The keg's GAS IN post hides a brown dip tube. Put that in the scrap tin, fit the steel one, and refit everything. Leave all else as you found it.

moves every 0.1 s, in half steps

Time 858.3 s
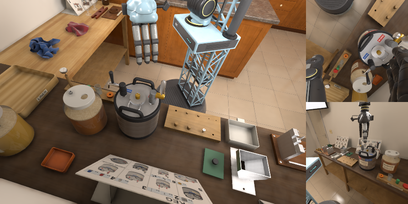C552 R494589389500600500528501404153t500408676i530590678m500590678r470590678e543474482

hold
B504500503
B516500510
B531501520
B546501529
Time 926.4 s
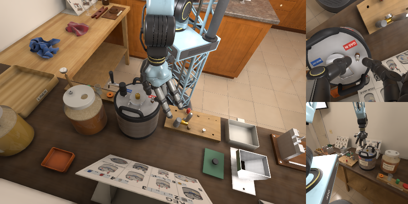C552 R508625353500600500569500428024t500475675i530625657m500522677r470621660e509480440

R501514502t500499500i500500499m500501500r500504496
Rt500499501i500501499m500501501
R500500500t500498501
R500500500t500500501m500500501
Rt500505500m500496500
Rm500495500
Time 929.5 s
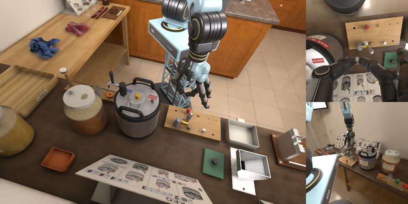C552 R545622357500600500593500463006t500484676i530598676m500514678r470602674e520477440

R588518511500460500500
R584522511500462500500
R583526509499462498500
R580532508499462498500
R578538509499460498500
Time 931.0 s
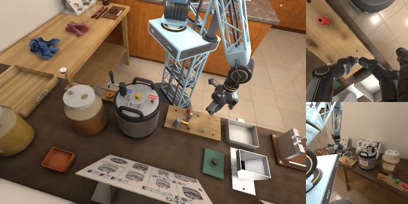C552 R591662361500600500586500551006t500484676i530598676m500514678r470602674e534502400

R501544502500494500500
R501528502
R500512500
hold
hold
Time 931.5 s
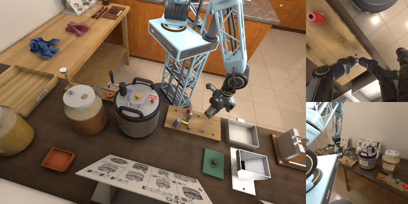C552 R592670362500600500584500555006t500484676i530598676m500514678r470602674e536506396

R498506501
R497512499498500501500
R499516498
R500514500
R500514500
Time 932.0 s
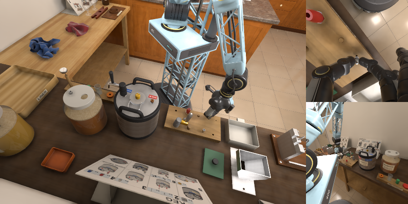C552 R592673361500600500584500555006t500484676i530598676m500514678r470602674e538507395

R498516501
R500512500
hold
hold
hold
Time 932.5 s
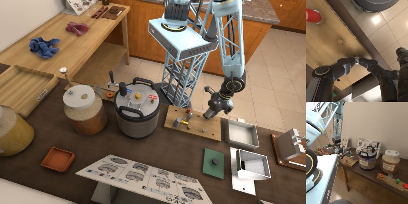C552 R592675361500600500584500555006t500484676i530598676m500514678r470602674e539508394

R500500500
R500502500t500506498m500491497r500505497
Rt500502499m500497499r500502499
Rt500499500m500501500r500501500
hold
Rt500499500m500501500
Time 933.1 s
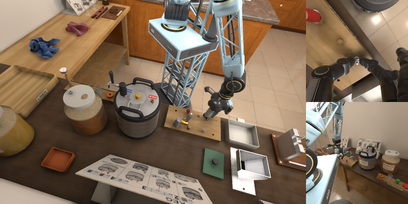C552 R592676361500600500584500555009t500483676i530598676m500515678r470603674e539509394

Rt500499500r500498501
Rt500497500i500505497m500503500r500503498
Rt500492500i500512493m500507500r500510493
R500498500t500492500i500515491m500508500r500514491
R498484501i500515490r500516488
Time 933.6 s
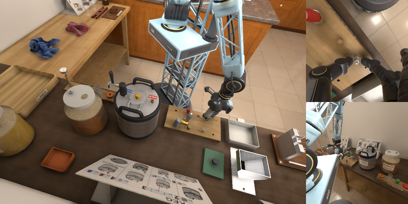C552 R592676361500600500584500555021t500477676i530608670m500521678r470610669e539509394

R498466501t500499500i500512491m500500499r500513490
R498446501t500498500i500510492m500502500r500509492
R501436502t500498500i500508493
R498424501500498500500r500503497
R496414500i500503497
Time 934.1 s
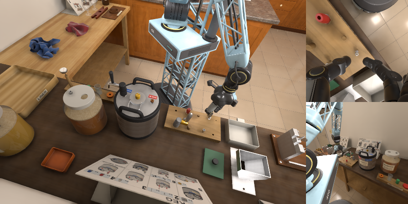C552 R591665361500600499584500555027t500474676i530622659m500524678r470623658e534501401

R487402499
R479394498
R467394495502498499500
R456396494
R438406493502496499500
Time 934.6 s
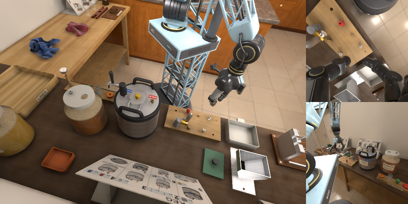C552 R586640361500600499583500556028t500473676i530624657m500525678r470624657e524488418

R426414491
R413430491
R403446489501498502500
R392464489
R387474487500496500500
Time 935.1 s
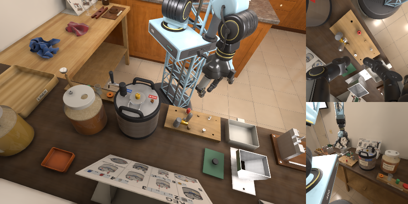C552 R563621358500600499581501558029t500473676i530624657m500525678r470624657e513480435

R385486488
R385494488
R387500487501498502500
R387500487
R390500488501498502500
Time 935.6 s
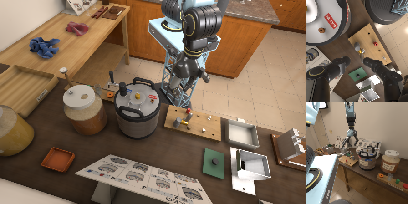C552 R538619356501600499580500560029t500473676i530624657m500525678r470624657e501481443

R395500490
R406502491501498502500
R417502491
R431508493
R446514496498500501500
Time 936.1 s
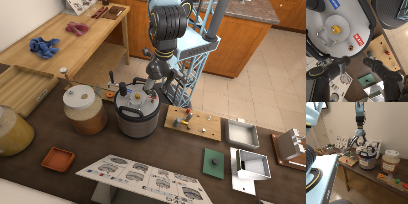C552 R512619353500600500579500561029t500473676i530624657m500525678r470624657e492484445

R469522499
R488524499
R500518500
hold
hold
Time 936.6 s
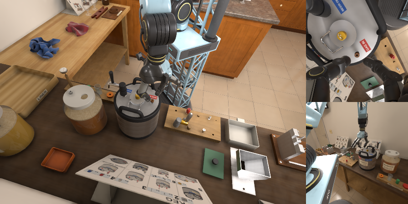C552 R508624353500600499579500561029t500473676i530624657m500525678r470624657e489485444

hold
hold
R500520500t500502499m500497499
R500536500503500501500t500505499i500497503m500493498r500497503
R500544500t500501500i500501500m500498500r500501500
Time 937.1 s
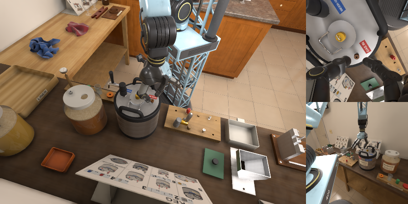C552 R508626353500600499579500561027t500474676i530624657m500523678r470624657e488487442

R499536498t500503499i500498502m500496499r500498502
R501522502t500499501i500501499m500503501r500501499
Ri500501499r500501499
Ri500504496r500504496
Rt500501500i500503497m500499500r500503497
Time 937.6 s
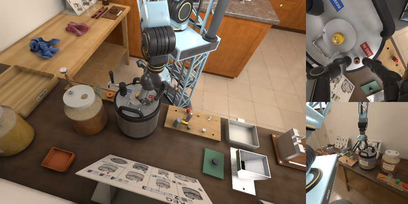C552 R508632353500600500579500561025t500475676i530622659m500523678r470622659e487489439

Rt500505500m500496500
Rt500506500
Rm500496500
Rt500505500m500496500
Rt500506500m500496500
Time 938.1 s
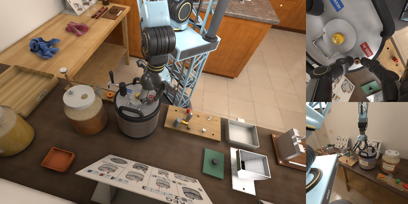C552 R508632353500600500579500561013t500481676i530621660m500517678r470621660e487489439

Rm500496500
Rt500502499m500498499
Rt500504498i500502498m500494497r500502498
Rt500506497i500498502m500489496r500498502
Rt500507497i500494505m500488496r500494505
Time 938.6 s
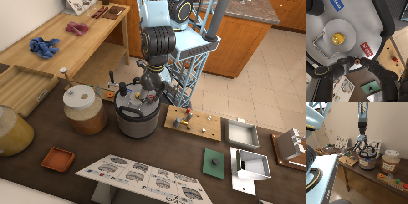C552 R508632353500600500579500561010t500483676i530619662m500516678r470619662e487489439

Rt500508497i500492506m500488496r500492506
Ri500492506r500492506
Ri500494505r500494505
Ri500494504r500494504
Ri500496502r500496502
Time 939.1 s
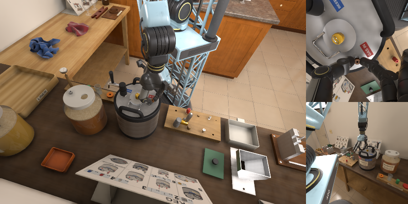C552 R508632353500600500579500561009t500483676i530610669m500516678r470610669e487489439

R498490501
R498474501
R500454500
R500440500
R495430498499500498500
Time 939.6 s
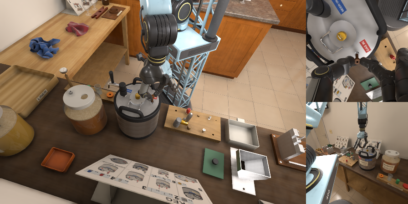C552 R508624353500600500579500561009t500483676i530602674m500516678r470602674e489486443

R487420495
R465424485497504497500
R435440472496506495500
R410462459493508494500
R395482455492508492500
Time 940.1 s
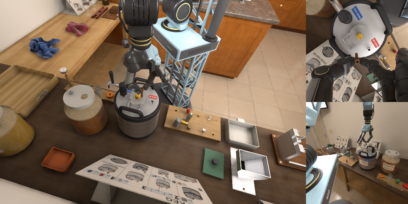C552 R494608347503600496581500558009t500483676i530602674m500516678r470601674e488483451

R394496453490510493500
R392502454490510491500
R392506454490510491500
R393508456490512491500
R395512455488512492500
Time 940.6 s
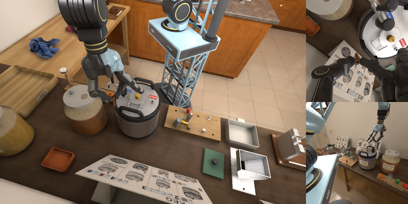C552 R470608336510599489586497552009t500483676i530602674m500516678r470601674e472494449

R395514455486512493500
R393518456486512493500
R395522457488514492500
R397528456488514492500
R397534456485514491500
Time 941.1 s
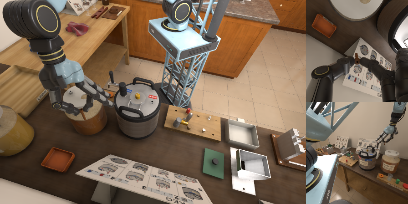C552 R444613325515596478591495542009t500483676i530602674m500516678r470601674e457508446

R400540457485512491500
R403546460488512492500
R408554460488512492500
R413564462488512492500
R417574467486512493500
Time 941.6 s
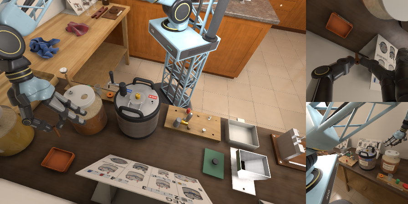C552 R418627313521592466594491533009t500483676i530602674m500516678r470601674e443529441

R427584469489512494500
R440590474489512494500
R453596479489510496500
R465594485492508497500
R478586490492506497500
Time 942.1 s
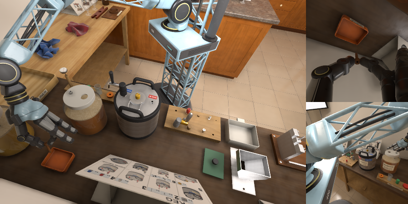C552 R405650308522588458596488526009t500483676i530602674m500516678r470601674e435550437

R488576492495506498500
R495566498495506498500
R499552498
R500544500
R498526501
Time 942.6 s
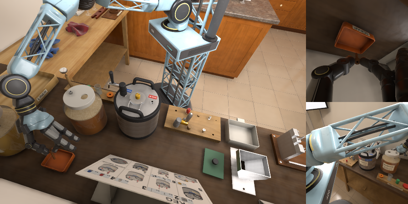C552 R404663307522586454596488524009t500483676i530602674m500516678r470601674e432561436

R501512502
hold
hold
R500500500
R500502500
R499514498
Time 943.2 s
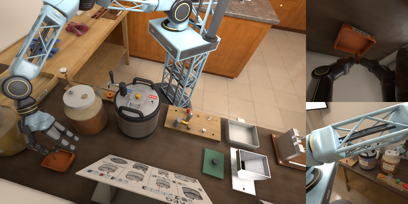C552 R404665307522586454596488524009t500483676i530602674m500516678r470601674e432561436

R500530496
R500544496
R501546497
R500538500
R500528500
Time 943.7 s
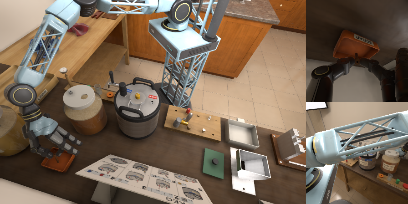C552 R404674306522586455596488524009t500483676i530602674m500516678r470601674e431568434

R502516499
hold
hold
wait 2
Rt500505498i500505497m500491497r500505497
R500500500t500502499i500502499m500497499r500502499
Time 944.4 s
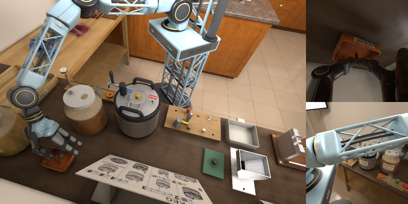C552 R404676306522586454596488524010t500483676i530602674m500516678r470602674e431569434

Rt500499500i500501500m500501500r500501500
Ri500499500r500499500
Rt500499500m500501500
Rt500499500
Rt500496500i500505497m500503500r500505497
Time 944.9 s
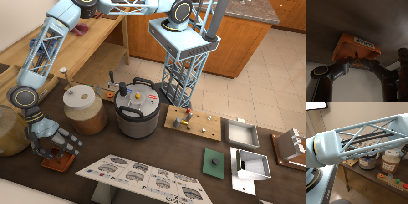C552 R404676306522586454596488524014t500481676i530601674m500518678r470601674e431569434

R500496500t500492500i500511493m500506500r500511493
R500482500i500515490m500507500r500515490
R500464500t500499500i500515490m500500499r500515490
R501444502t500498500i500512490m500501500r500512490
R503434501t500498500i500508493m500502500r500508493
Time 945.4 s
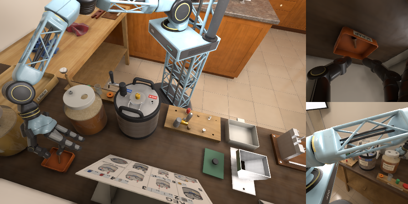C552 R404669306522586454596488523024t500475676i530619662m500523678r470619662e431565435

R505420502503502501500t500497500i500505496r500505496
R512410501m500502500
R521398504504502500500
R531394506506502499500i500502498r500502498
R543394509507504501500
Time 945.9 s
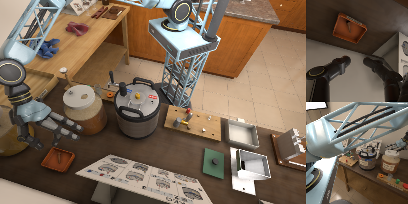C552 R409645307520588457597488521029t500473676i530624658m500525678r470624658e436548437

R557398510507504501500i500501499r500501499
R570406515507504501500
R579416515507504501500
R589426517507504501500
R595434517509504500500
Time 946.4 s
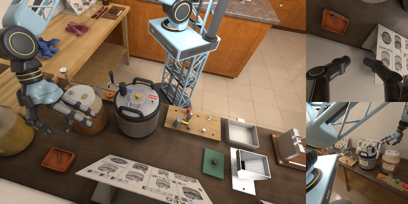C552 R428623311516590460598489516029t500473676i530624657m500525678r470624657e447523442

R602444518509504500500
R607452520509504500500
R610460521509504500500
R610466521510504502500
R612474520510504502500
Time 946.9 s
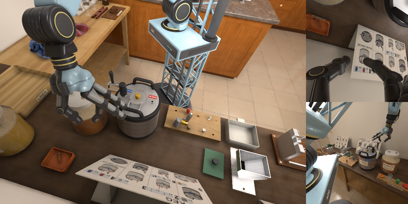C552 R454613316513593466599490510029t500473676i530624657m500525678r470624657e462504444

R615480521510504502500
R614484524510506502500
R614488524511506500500
R615492521511506500500
R615494521512504501500
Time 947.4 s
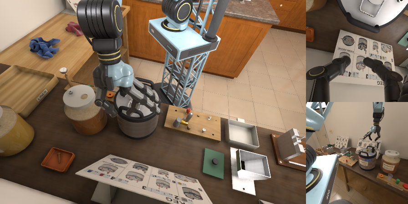C552 R480610321510596472599491505029t500473676i530624657m500525678r470624657e480491443

R617496522510504502500
R617498522510506502500
R615502523510506502500
R615504521510506502500
R615508521510506502500
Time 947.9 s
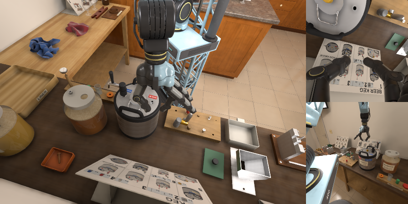C552 R509610327507598480600493499029t500473676i530624657m500525678r470624657e497484440

R615510523510506502500
R614516524510504502500
R613522522509504500500
R613526522509504500500
R610532521509506500500
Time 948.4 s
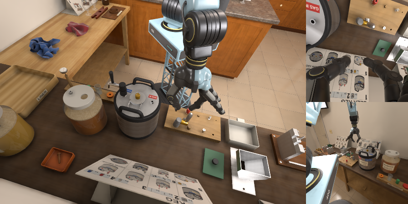C552 R540615333504599488600495493029t500473676i530624657m500525678r470624657e510482434

R607540520510506502500
R603548520508504503500
R599558520507504501500
R592568520507504501500
R582580518507504501500
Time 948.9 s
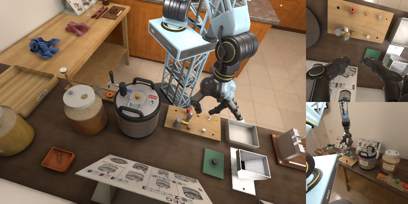C552 R565630338501600495599498489029t500473676i530624657m500525678r470624657e521486422

R572588514505504502500
R558594511504504500500
R543596509504504500500
R527592507
R519582504503502501500
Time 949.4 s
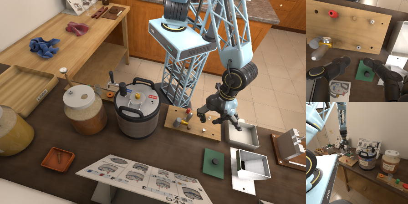C552 R576651340500600499599500485029t500473676i530624657m500525678r470624657e530498405

R511570504
R505560502
R500548500500500500500
R500534500
R500518500
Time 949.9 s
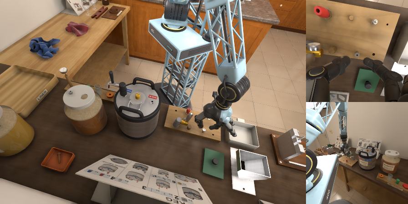C552 R578666340499600500599501485029t500473676i530624657m500525678r470624657e533506396

R500506500
hold
hold
hold
R501518502t500501500m500499500
R499536503t500504499i500498502m500494499r500498502
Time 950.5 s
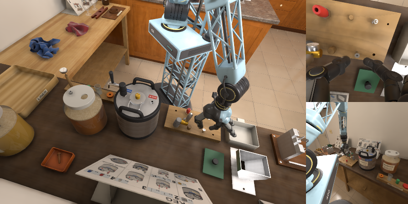C552 R578667340500600500599500485029t500473676i530624657m500525678r470624657e534507396

R499544503499500498500t500502500i500500499m500499500r500500499
R500536500t500503499i500499500m500498499r500499500
R499520503t500499500i500501499m500501500r500501499
R500508500500500500500t500499500
Rm500501501
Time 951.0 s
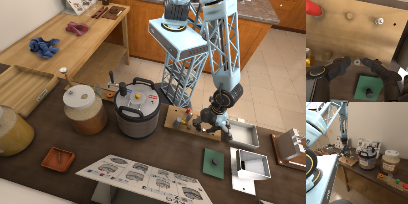C552 R578675340500600500599500485024t500475676i530624657m500522677r470624657e535511392

Rt500501500m500500501
Rt500504500m500496500
Rm500495500
Rt500504500m500495500
Rt500504500m500495500
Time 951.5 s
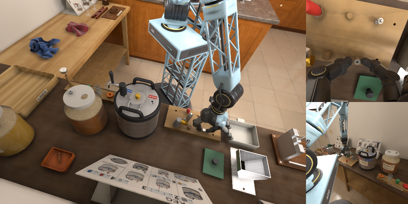C552 R578675340500600500599500485017t500478676i530625657m500519678r470625657e535511392

Rt500504500m500495500
Rt500504500m500495500
Rt500501500m500498499
Rt500502499i500498502m500494497r500498502
Rt500505498i500493506m500490496r500493506
